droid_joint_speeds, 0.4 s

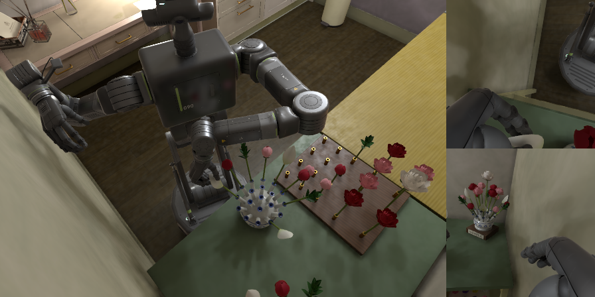R joints 137 141 -60 136 -49 101 -156, 93 -377 419, 26 44 -86, 96 -10 25, 96, tips 15 -12 123, 21 106 124, 4 106 125, -13 107 122, -28 104 102. L joints 97 7 -94 113 87 -79 -6, 294 -46 233, 32 45 -83, 24 81 53, 5, tips 14 -35 124, 23 -53 125, 6 -57 125, -10 -43 56, -22 -42 51. Torso joints 384. Base. Camera 734 -155 1092, -53 18 -83, 37 93 -3

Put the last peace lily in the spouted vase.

[0.00, 0.00, 0.00, 0.00, 0.00, 0.00, 0.00, 0.00, 0.000, 0.000, 0.000, 0.000, 0.000, 0.000, 0.000, 0.000, 0.000, 0.000, 0.000, 0.000, 0.000, 0.000, 0.000, 0.01, -0.02, 0.02, -0.01, 0.02, -0.01, 0.00, 0.97, -0.003, 0.017, 0.005, 0.002, -0.012, 0.006, -0.002, -0.006, 0.003, 0.000, 0.000, 0.000, 0.000, 0.000, 0.000, 0.000, 0.000, 0.000, 0.000]
